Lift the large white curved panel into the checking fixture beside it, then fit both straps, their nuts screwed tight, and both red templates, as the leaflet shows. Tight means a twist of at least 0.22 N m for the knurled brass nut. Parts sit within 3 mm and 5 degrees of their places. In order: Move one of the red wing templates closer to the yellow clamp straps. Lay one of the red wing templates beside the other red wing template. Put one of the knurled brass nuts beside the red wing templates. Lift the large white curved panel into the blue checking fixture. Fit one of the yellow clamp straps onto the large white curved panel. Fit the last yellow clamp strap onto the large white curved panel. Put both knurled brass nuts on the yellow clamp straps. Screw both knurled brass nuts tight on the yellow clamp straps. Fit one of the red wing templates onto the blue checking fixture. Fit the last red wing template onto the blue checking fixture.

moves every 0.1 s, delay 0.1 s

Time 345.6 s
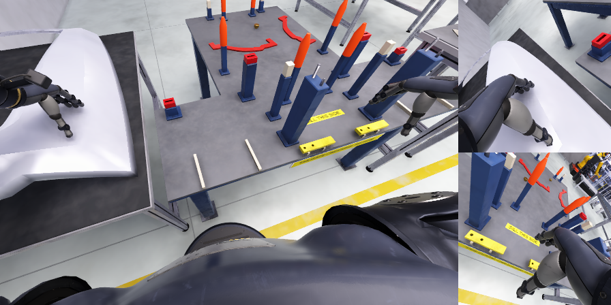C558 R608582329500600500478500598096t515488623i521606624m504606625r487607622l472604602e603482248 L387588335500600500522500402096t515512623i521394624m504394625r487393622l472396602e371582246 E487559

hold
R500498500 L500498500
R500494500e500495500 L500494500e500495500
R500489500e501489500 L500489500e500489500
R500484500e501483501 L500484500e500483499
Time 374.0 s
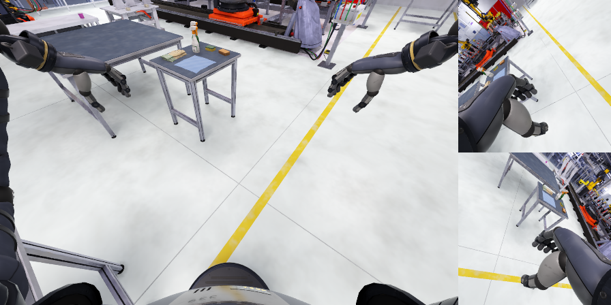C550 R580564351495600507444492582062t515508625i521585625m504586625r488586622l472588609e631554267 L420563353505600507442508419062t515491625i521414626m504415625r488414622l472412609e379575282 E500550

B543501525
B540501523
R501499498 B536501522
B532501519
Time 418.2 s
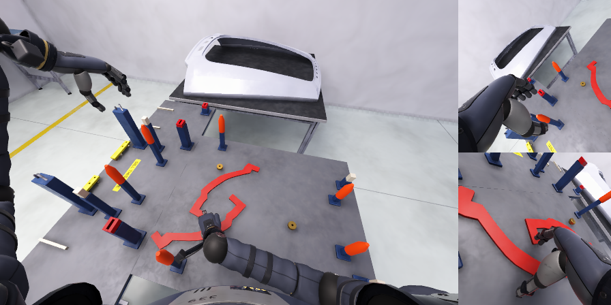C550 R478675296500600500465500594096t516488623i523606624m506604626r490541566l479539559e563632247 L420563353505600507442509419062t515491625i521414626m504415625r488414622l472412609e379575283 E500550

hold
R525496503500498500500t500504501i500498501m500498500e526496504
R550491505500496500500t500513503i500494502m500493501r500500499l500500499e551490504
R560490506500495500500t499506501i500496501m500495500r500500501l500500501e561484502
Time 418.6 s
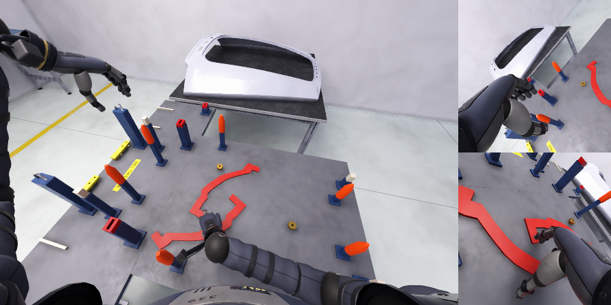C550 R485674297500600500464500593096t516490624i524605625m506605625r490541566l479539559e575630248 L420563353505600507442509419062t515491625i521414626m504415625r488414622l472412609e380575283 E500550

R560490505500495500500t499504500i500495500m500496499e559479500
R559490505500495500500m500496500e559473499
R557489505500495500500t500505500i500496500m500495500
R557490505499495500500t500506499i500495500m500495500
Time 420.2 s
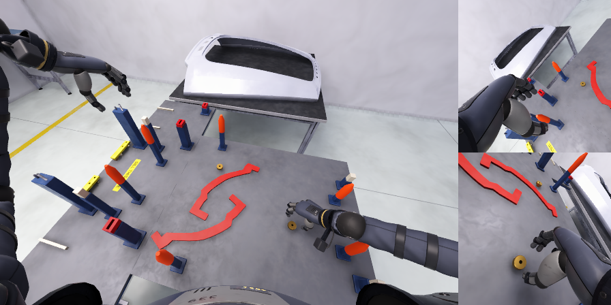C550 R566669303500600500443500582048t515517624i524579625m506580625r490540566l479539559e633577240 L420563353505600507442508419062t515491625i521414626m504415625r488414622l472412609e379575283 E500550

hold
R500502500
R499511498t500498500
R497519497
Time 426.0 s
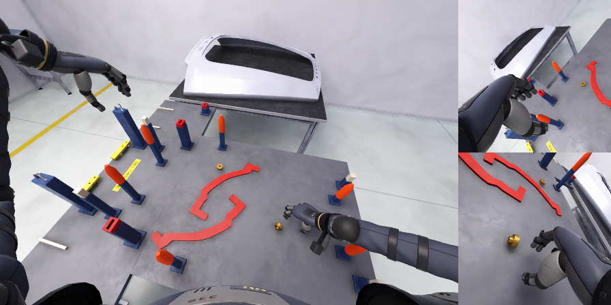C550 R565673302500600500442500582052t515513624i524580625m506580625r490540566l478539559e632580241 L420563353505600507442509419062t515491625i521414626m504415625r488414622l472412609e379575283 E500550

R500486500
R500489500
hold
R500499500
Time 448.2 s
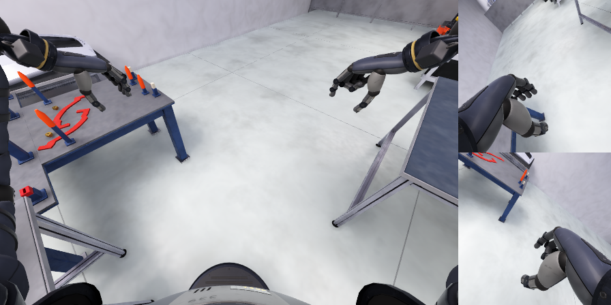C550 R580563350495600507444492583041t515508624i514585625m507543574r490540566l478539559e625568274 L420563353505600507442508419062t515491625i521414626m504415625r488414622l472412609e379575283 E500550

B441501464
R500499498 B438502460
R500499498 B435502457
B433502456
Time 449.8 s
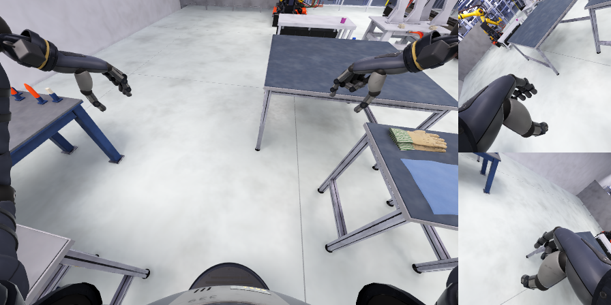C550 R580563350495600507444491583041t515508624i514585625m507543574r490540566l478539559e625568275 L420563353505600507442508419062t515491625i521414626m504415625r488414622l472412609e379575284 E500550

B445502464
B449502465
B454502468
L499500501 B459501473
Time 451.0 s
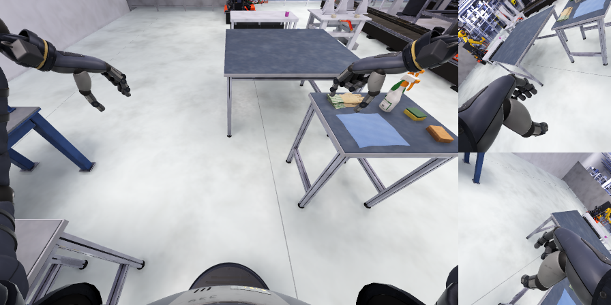C550 R580563351495600507444491583041t515508624i514585625m507543574r490540566l478539559e625568275 L420563353505600507442509419062t515491625i521414626m504415625r488414622l472412609e379575283 E500550

B499500506
B499500511
B498500516
B497500520
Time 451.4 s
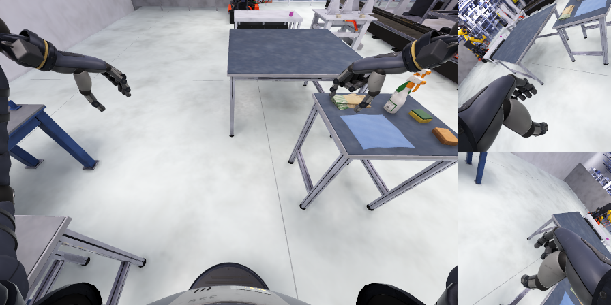C550 R580563351495600507444491583041t515508624i514585625m507543574r490540566l478539559e625568275 L420563353505600507442508419062t515491625i521414626m504415625r488414622l472412609e379575283 E500550

R499500501 B496500525
R499500500 L499500499 B496500529
B496500534
B495500537
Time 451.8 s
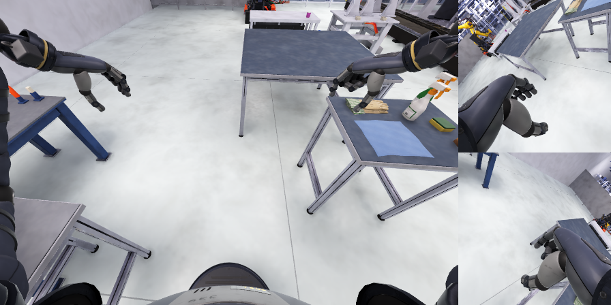C550 R580563351495600507444491583041t515508624i514585625m507543574r490540566l478539559e625568275 L420563353505600507442508419062t515491625i521414626m504415625r488414622l472412609e379575283 E500550

R499500500500499500500 L499500500 B494500541
B493500545
B493500549
B493500552
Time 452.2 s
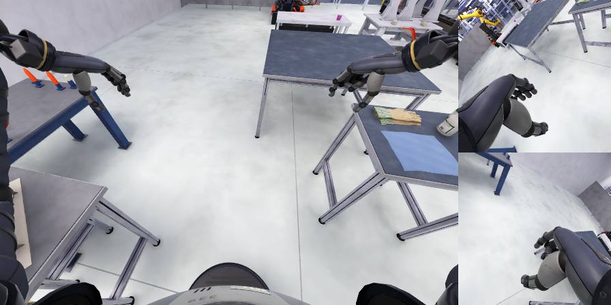C550 R579563351495600507443491582041t515508624i514585625m507543574r490540566l478539559e625568275 L420563353505600507442508419062t515491625i521414626m504415625r488414622l472412609e379575283 E500550

B492500555
B491500558
R499499500 B491500562
B491500566
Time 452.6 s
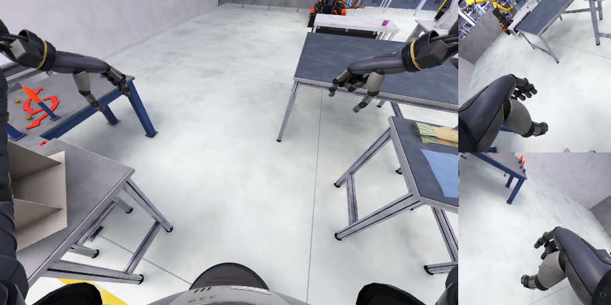C550 R579563351495600507443491582041t515508624i514585625m507543574r490540566l478539559e625568275 L420563353505600507442508419062t515491625i521414626m504415625r488414622l472412609e379575283 E500550

L499500499 B490500569
B490500571
B490500574
B489500577
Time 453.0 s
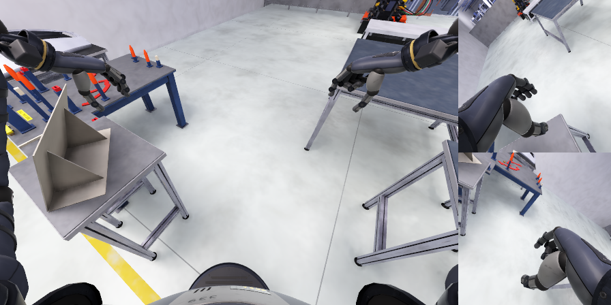C550 R579563351495600507443491582041t515508624i514585625m507543574r490540566l478539559e625568275 L419563352505600507442509419062t515491625i521414626m504415625r488414622l472412609e379575282 E500550

B489500579
B489499582
B488499583
B487499584
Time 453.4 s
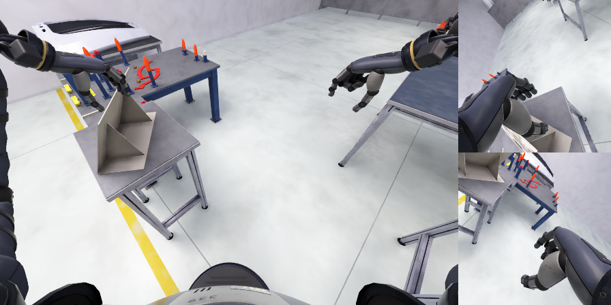C550 R579563351495600507443491582041t515508624i514585625m507543574r490540566l478539559e625568275 L419563352505600507442508419062t515491625i521414626m504415625r488414622l472412609e379575282 E500550

R500500499 B488499586
B488499588
B487499588
B487499589
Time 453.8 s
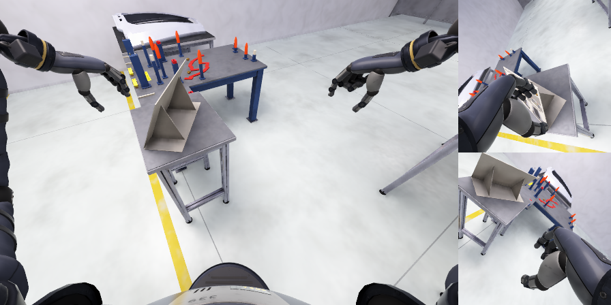C550 R579563351495600507443491582041t515508624i514585625m507543574r490540566l478539559e625568275 L419563352505600507442508419062t515491625i521414626m504415625r488414622l472412609e379575282 E500550

B487499590
B487499590
B487499590
L500499499 B488499590
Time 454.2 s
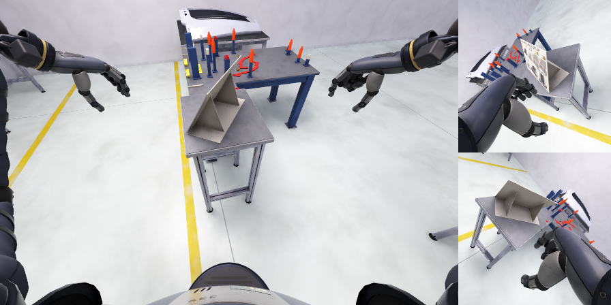C550 R579563351495600507443491582041t515508624i514585625m507543574r490540566l478539559e625568275 L419563352505600507442509419062t515491625i521414626m504415625r488414622l472412609e379575282 E500550

B488499590
B487499589
B487499588
B488499587
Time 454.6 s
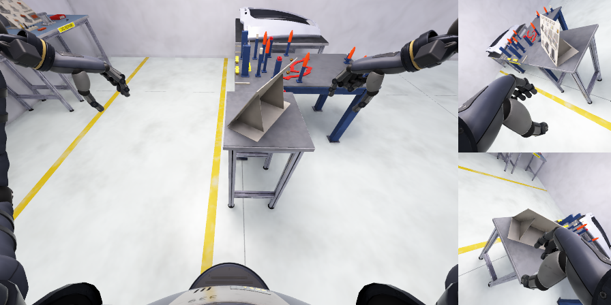C550 R579563351495600507443492582041t515508624i514585625m507543574r490540566l478539559e625568275 L419563352505600507442509419062t515491625i521414626m504415625r488414622l472412609e379575282 E500550

B488499587
B488499585
B488499583
B488499581
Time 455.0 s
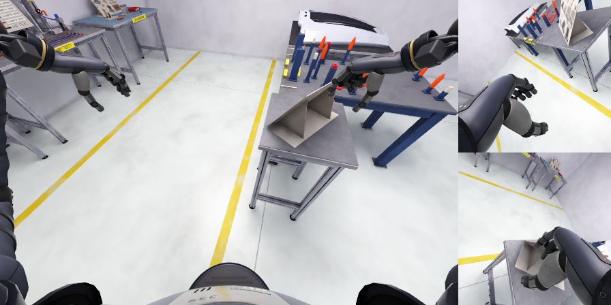C550 R579563351495600507443492582041t515508624i514585625m507543574r490540566l478539559e625568275 L419563352505600507442509419062t515491625i521414626m504415625r488414622l472412609e379575282 E500550

B489499579
B489499577
B489499574
B490499572
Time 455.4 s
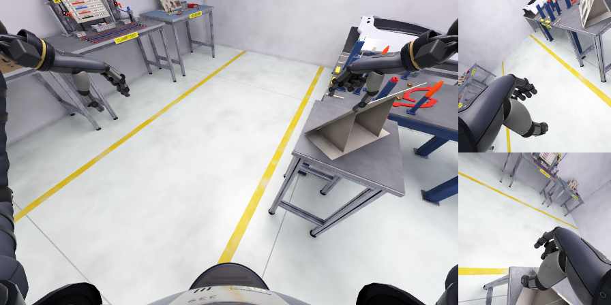C550 R579563351495600507443492582041t515508624i514585625m507543574r490540566l478539559e625568275 L419563352505600507442509419062t515491625i521414626m504415625r488414622l472412609e379575282 E500550

L501500500 B490499569
B490499566
B491499563
B492499560
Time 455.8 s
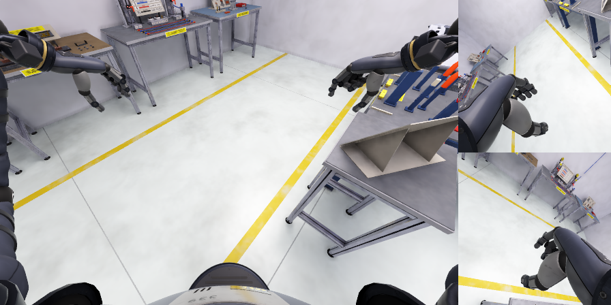C550 R579563351495600507443491582041t515508624i514585625m507543574r490540566l478539559e625568275 L419563353505600507442509419062t515491625i521414626m504415625r488414622l472412609e379575283 E500550

R501500500 B492499556
B492499553
B493499549
B494499546
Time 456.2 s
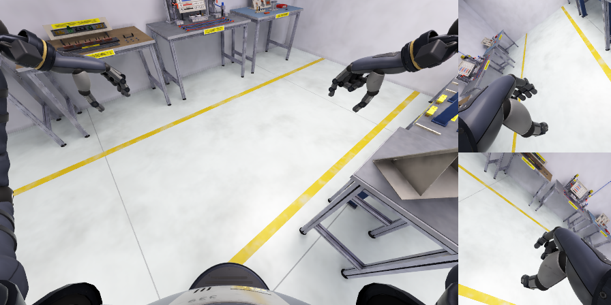C550 R579563351495600507443491582041t515508624i514585625m507543574r490540566l478539559e625568275 L419563353505600507442509419062t515491625i521414626m504415625r488414622l472412609e379575283 E500550

L501500500 B494500542
R501500500 B494500538
B495500534
B496500531
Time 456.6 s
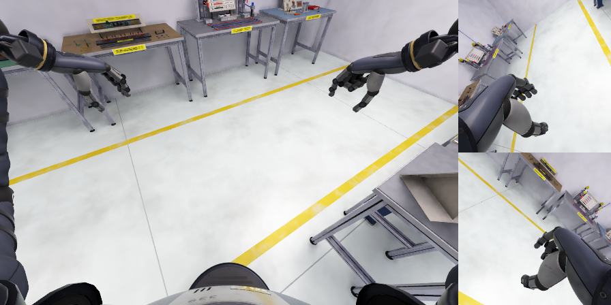C550 R580563351495600507443491582041t515508624i514585625m507543574r490540566l478539559e625568275 L420563353505600507442509419062t515491625i521414626m504415625r488414622l472412609e379575283 E500550

B496500527
B497500523
B498500519
R501500500 B498500514
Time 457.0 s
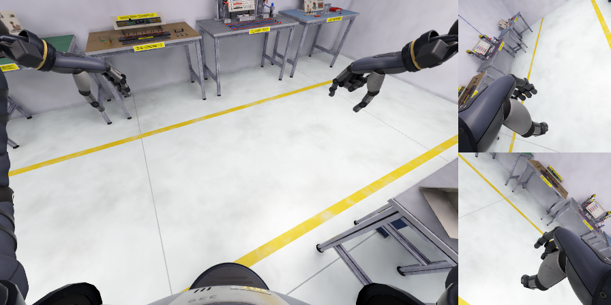C550 R580563351495600507443491582041t515508624i514585625m507543574r490540566l478539559e625568275 L420563353505600507442509419062t515491625i521414626m504415625r488414622l472412609e379575283 E500550

R502500499 L502500501 B498500510
B499500506
hold
hold
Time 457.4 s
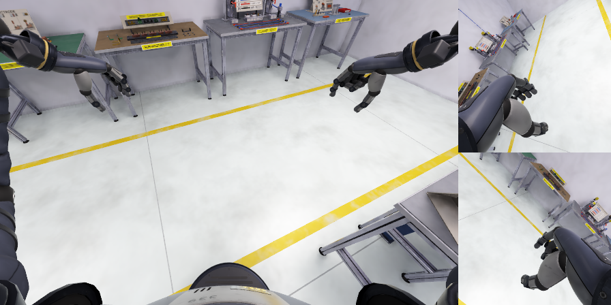C550 R580563350495600507443491582041t515508624i514585625m507543574r490540566l478539559e625568275 L420563353505600507442509419062t515491625i521414626m504415625r488414622l472412609e379575283 E500550

hold
B502500499
B507500497
B513500494
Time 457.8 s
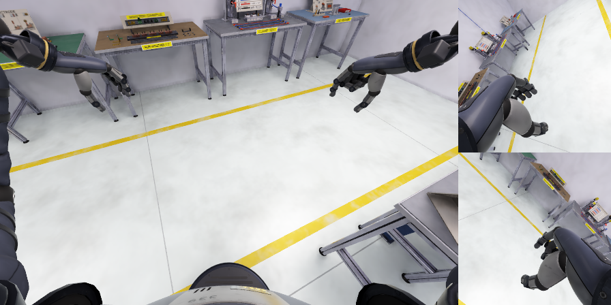C550 R580563351495600507443491582041t515508624i514585625m507543574r490540566l478539559e625568275 L420563353505600507442509419062t515491625i521414626m504415625r488414622l472412609e379575284 E500550

B519500491
B525500488
B531500485
B536499483
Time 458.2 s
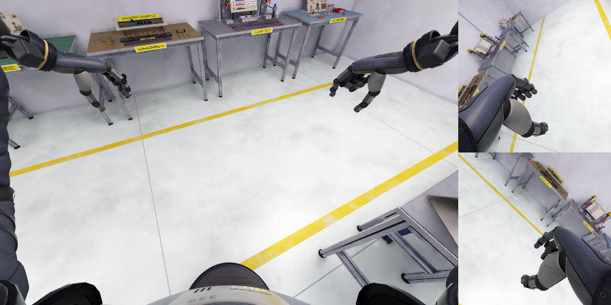C550 R580563351495600507443491582041t515508624i514585625m507543574r490540566l478539559e625568275 L420563353505600507442509419062t515491625i521414626m504415625r488414622l472412609e379575283 E500550

B541499480
B546499480
R501501501 B551499478
L501501502 B556499475
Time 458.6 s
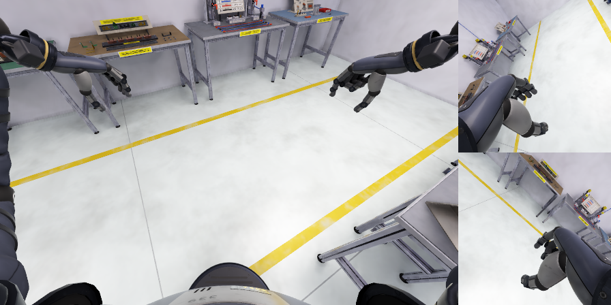C550 R580563350495600507443491582041t515508624i514585625m507543574r490540566l478539559e625568275 L420563353505600507442509419062t515491625i521414626m504415625r488414622l472412609e379575283 E500550

B560498473
B563498471
B565498471
B568498471
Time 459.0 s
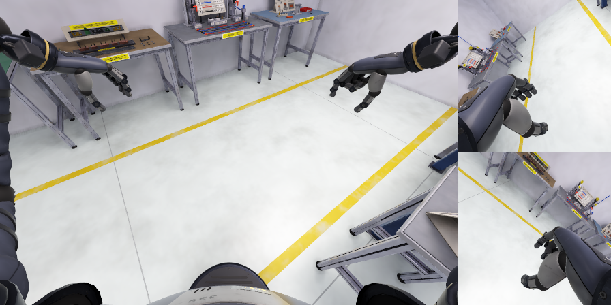C550 R580563350495600507443491582041t515508624i514585625m507543574r490540566l478539559e625568274 L420563353505600507442509419062t515491625i521414626m504415625r488414622l472412609e379575283 E500550

B570498469
B572498468
R501500501 B573498467
B573498466
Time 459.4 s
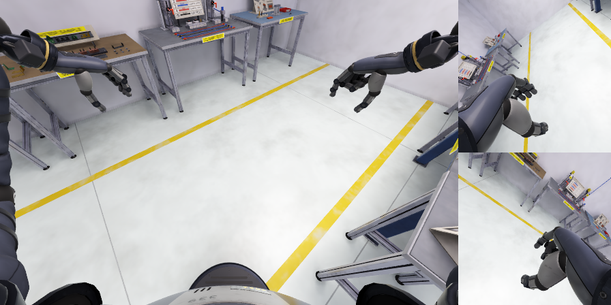C550 R580563350495600507443491582041t515508624i514585625m507543574r490540566l478539559e625568274 L420563353505600507442509419062t515491625i521414626m504415625r488414622l472412609e379575283 E500550

B573497466
B572497467
R501500499 B571498469
B570498471
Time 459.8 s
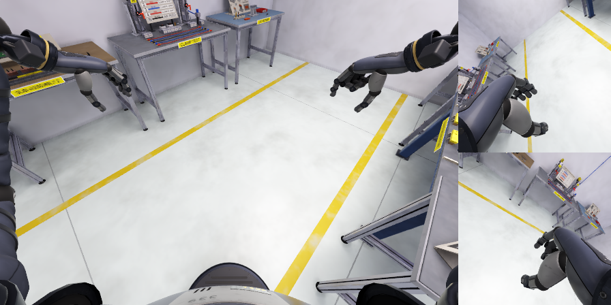C550 R580563350495600507443491582041t515508624i514585625m507543574r490540566l478539559e625568274 L420563353505600507442508419062t515491625i521414626m504415625r488414622l472412609e379575283 E500550

B568498470
B565498470
B562498472
B559498474
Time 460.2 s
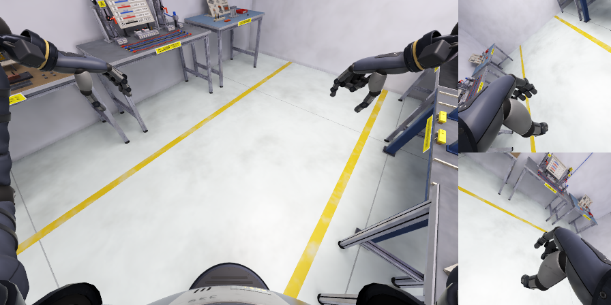C550 R580563350495600507443491582041t515508624i514585625m507543574r490540566l478539559e625568274 L420563353505600507442508419062t515491625i521414626m504415625r488414622l472412609e379575283 E500550

B554498476
B550499478
B545499481
B540499482
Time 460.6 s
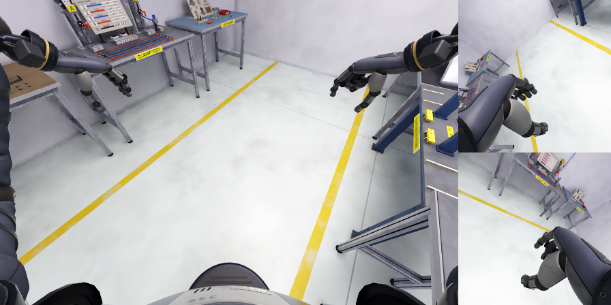C550 R580563350495600507443491582041t515508624i514585625m507543574r490540566l478539559e625568274 L420563353505600507442508419062t515491625i521414626m504415625r488414622l472412609e379575283 E500550

R499499499 L499499498 B535499484
B530499488
B524499490
B518499493
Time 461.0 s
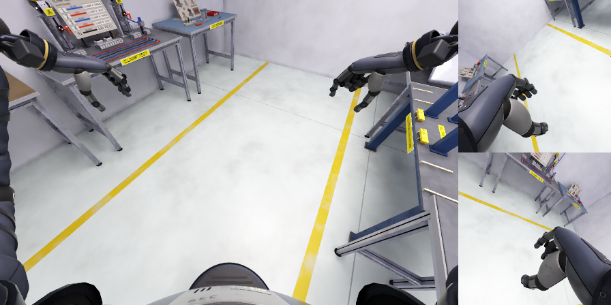C550 R580563350495600507443492582041t515508624i514585625m507543574r490540566l478539559e625568274 L420563353505600507442508419062t515491625i521414626m504415625r488414622l472412609e379575282 E500550

B512500496
B505500497
B503500497
B506500495
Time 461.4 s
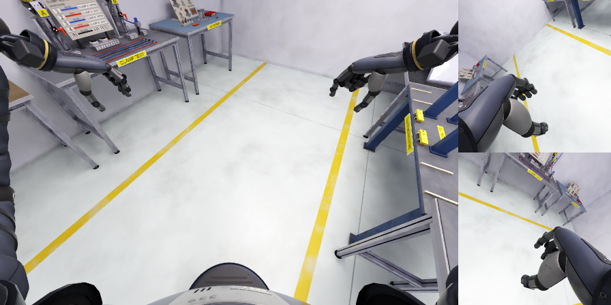C550 R580563350495600507443491582041t515508624i514585625m507543574r490540566l478539559e625568275 L420563353505600507442508419062t515491625i521414626m504415625r488414622l472412609e379575283 E500550

B512499492
B519499490
B525499490
B531499491
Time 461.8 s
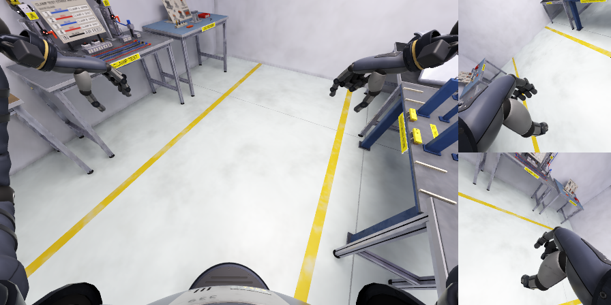C550 R580563351495600507444491582041t515508624i514585625m507543574r490540566l478539559e625568275 L420563353505600507442509419062t515491625i521414626m504415625r488414622l472412609e379575283 E500550

B536499488
B541499486
B546499483
B551499480
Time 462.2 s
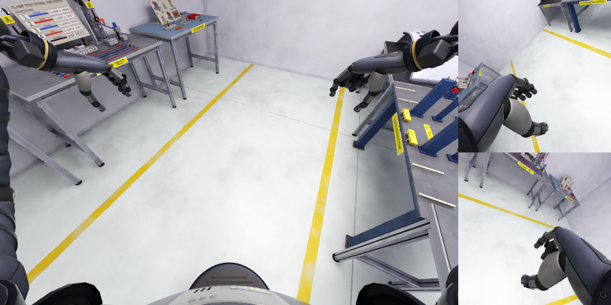C550 R580563351495600507443491582041t515508624i514585625m507543574r490540566l478539559e625568275 L420563353505600507442509419062t515491625i521414626m504415625r488414622l472412609e379575284 E500550

B555499478
R501501501 L501501502 B559499476
L501500501 B562499474
R501500500 B565499473
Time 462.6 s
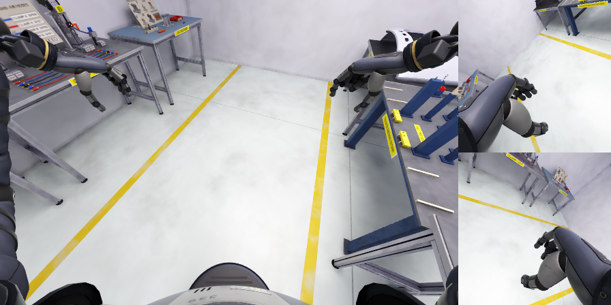C550 R580563350495600507443491582041t515508624i514585625m507543574r490540566l478539559e625568275 L420563353505600507442509419062t515491625i521414626m504415625r488414622l472412609e379575283 E500550

B568499471
B570498469
B571498468
B572498469
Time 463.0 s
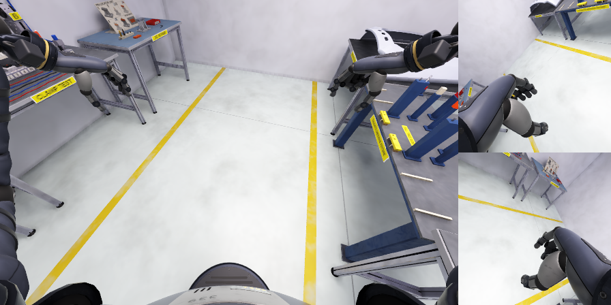C550 R580563350495600507443491582041t515508624i514585625m507543574r490540566l478539559e625568274 L420563353505600507442509419062t515491625i521414626m504415625r488414622l472412609e379575283 E500550

B572498469
B572498468
B572498469
B571498469
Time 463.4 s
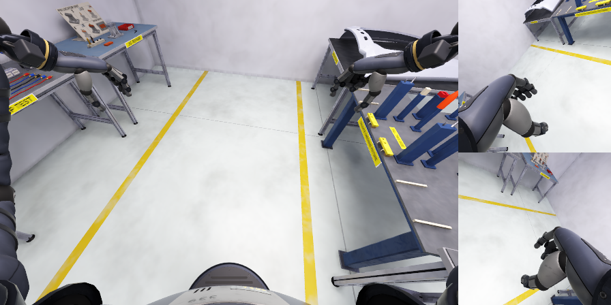C550 R580563350495600507443491582041t515508624i514585625m507543574r490540566l478539559e625568274 L420563353505600507442509419062t515491625i521414626m504415625r488414622l472412609e379575283 E500550

B570498469
B567498470
B564498472
B561498474
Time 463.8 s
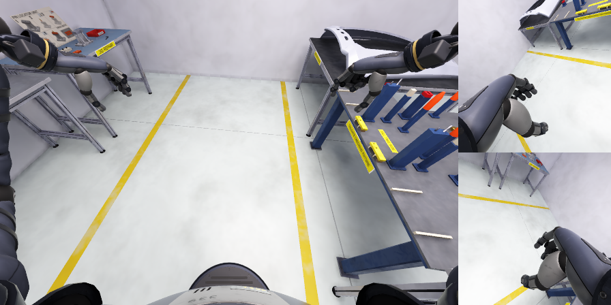C550 R580563350495600507443491582041t515508624i514585625m507543574r490540566l478539559e625568274 L420563353505600507442508419062t515491625i521414626m504415625r488414622l472412609e379575283 E500550

B558498475
B554499477
B550499479
B546499481
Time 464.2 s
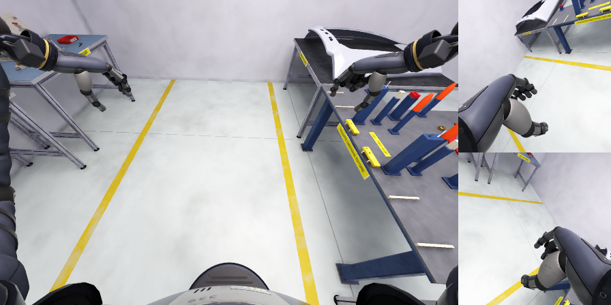C550 R580563350495600507443491582041t515508624i514585625m507543574r490540566l478539559e625568274 L420563353505600507442508419062t515491625i521414626m504415625r488414622l472412609e379575283 E500550

B540499482
R500499499 L500499498 B535499486
B529499488
R499499498 B523500491
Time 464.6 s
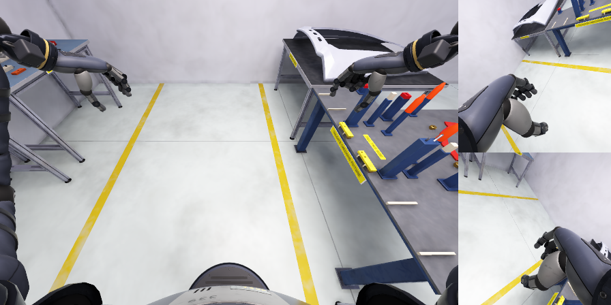C550 R580563350495600507443491582041t515508624i514585625m507543574r490540566l478539559e625568274 L420563353505600507442508419062t515491625i521414626m504415625r488414622l472412609e379575283 E500550

B517500494
B512500495
B506500496
hold
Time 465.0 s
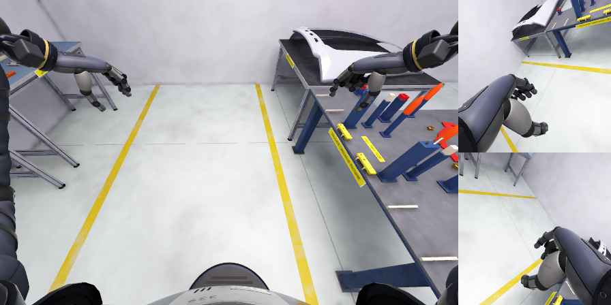C550 R580563350495600507443492582041t515508624i514585625m507543574r490540566l478539559e625568274 L420563353505600507442508419062t515491625i521414626m504415625r488414622l472412609e379575282 E500550

hold
hold
hold
hold
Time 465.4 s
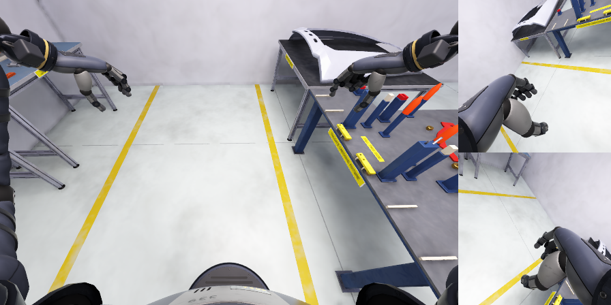C550 R580563350495600507443491582041t515508624i514585625m507543574r490540566l478539559e625568275 L420563353505600507442509419062t515491625i521414626m504415625r488414622l472412609e379575283 E500550

hold
hold
hold
hold
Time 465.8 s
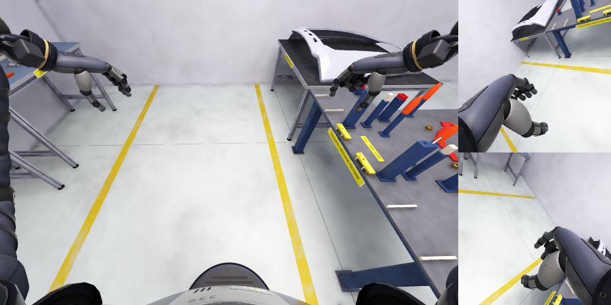C550 R580563350495600507443491582041t515508624i514585625m507543574r490540566l478539559e625568275 L420563353505600507442508419062t515491625i521414626m504415625r488414622l472412609e379575283 E500550

B504500500
B510500500
B516500501
B522500502
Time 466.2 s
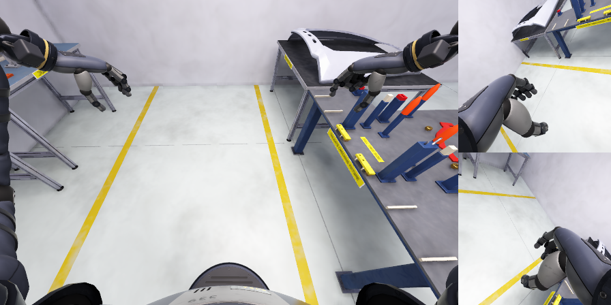C550 R580563351495600507443491582041t515508624i514585625m507543574r490540566l478539559e625568275 L420563353505600507442509419062t515491625i521414626m504415625r488414622l472412609e379575284 E500550

B529500503
B534500503
B539500503
B545500503
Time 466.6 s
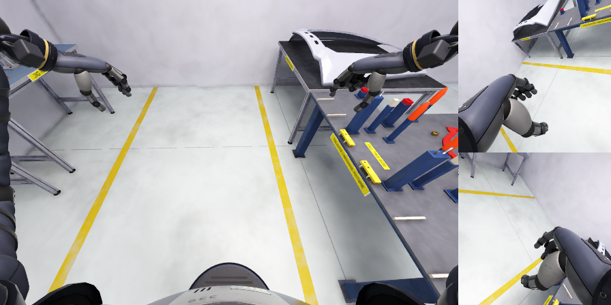C550 R580563351495600507443491582041t515508624i514585625m507543574r490540566l478539559e625568275 L420563353505600507442509419062t515491625i521414626m504415625r488414622l472412609e379575283 E500550

B550500502
B554500501
B557500501
B561500502
